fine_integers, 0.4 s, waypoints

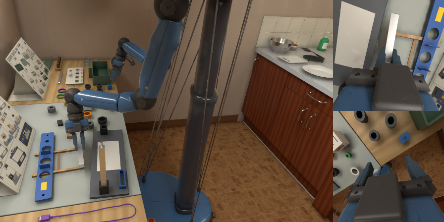R 378 -431 128, 26 3 -97, -16 -98 -8, 94. L 428 213 67, -14 38 -91, 94 33 -1, 19. Base. Camera 112 1088 813, -5 -85 -52, -100 1 8
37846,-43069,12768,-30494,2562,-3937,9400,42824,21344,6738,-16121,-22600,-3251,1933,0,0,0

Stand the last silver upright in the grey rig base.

37790,-43075,12816,-30494,2562,-3943,9400,40411,14751,10782,-18733,-25081,973,32,5,9,0
